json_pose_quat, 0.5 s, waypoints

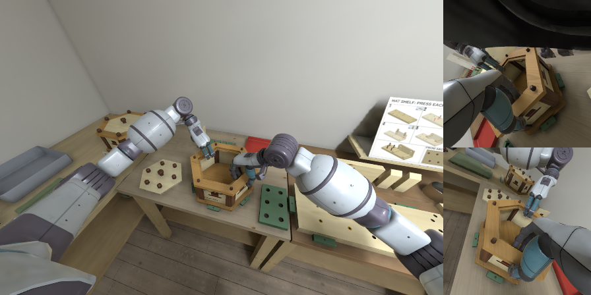R 547 9 150, -2 -3 -100, 56 83 -3, 44, tips 22 25 153, 34 89 155, 9 89 154. L 682 216 147, 24 -15 -96, 64 77 4, 44, tips 21 -25 153, 34 -90 155, 10 -88 155. Base. Head 12 41. Camera 141 17 682, 73 15 -66, 21 -98 0
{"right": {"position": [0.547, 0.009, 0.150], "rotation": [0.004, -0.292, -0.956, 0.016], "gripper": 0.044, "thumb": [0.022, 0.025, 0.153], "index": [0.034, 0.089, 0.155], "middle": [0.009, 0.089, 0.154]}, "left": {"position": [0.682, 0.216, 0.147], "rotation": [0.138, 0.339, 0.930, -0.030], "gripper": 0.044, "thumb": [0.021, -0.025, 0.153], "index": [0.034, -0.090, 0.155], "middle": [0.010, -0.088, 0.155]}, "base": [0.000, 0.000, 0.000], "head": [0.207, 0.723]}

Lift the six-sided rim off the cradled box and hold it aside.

{"right": {"position": [0.548, 0.009, 0.170], "rotation": [0.007, -0.292, -0.956, 0.016], "gripper": 0.025, "thumb": [0.024, 0.053, 0.146], "index": [0.032, 0.075, 0.151], "middle": [0.008, 0.073, 0.149]}, "left": {"position": [0.682, 0.217, 0.168], "rotation": [0.137, 0.338, 0.930, -0.034], "gripper": 0.026, "thumb": [0.023, -0.050, 0.148], "index": [0.033, -0.076, 0.152], "middle": [0.008, -0.076, 0.151]}}
